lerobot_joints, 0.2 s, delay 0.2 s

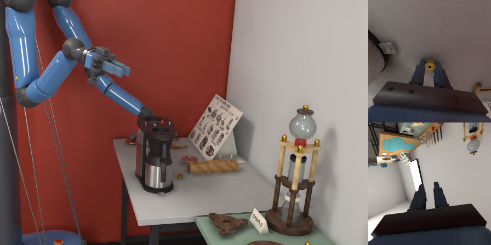R joints 30 -1 138 0 -59 0, 509 -463 545, 85 -49 -21, 50 87 0, 23. L joints -5 23 36 -3 -44 11, 565 179 19, 26 2 -97, -6 100 0, 26. Torso joints 845. Base. Camera 757 -1817 781, -3 96 -28, 100 5 7
{"right_j1.pos": 30.2, "right_j2.pos": -0.8, "right_j3.pos": 137.6, "right_j4.pos": 0.3, "right_j5.pos": -58.7, "right_j6.pos": -0.3, "right_grip.pos": 25, "left_j1.pos": -5.4, "left_j2.pos": 22.9, "left_j3.pos": 36.2, "left_j4.pos": -3.4, "left_j5.pos": -44.4, "left_j6.pos": 10.7, "left_grip.pos": 27, "t1.pos": 845.0, "forward.pos": 0.0, "left.pos": 0.0, "turn_left.pos": 0.0}

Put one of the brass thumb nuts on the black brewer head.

{"right_j1.pos": 30.2, "right_j2.pos": -0.8, "right_j3.pos": 137.6, "right_j4.pos": 0.4, "right_j5.pos": -58.7, "right_j6.pos": -0.3, "right_grip.pos": 25, "left_j1.pos": -6.0, "left_j2.pos": 18.4, "left_j3.pos": 49.2, "left_j4.pos": -3.1, "left_j5.pos": -52.8, "left_j6.pos": 10.8, "left_grip.pos": 0, "t1.pos": 845.0, "forward.pos": 0.0, "left.pos": 0.0, "turn_left.pos": 0.0}
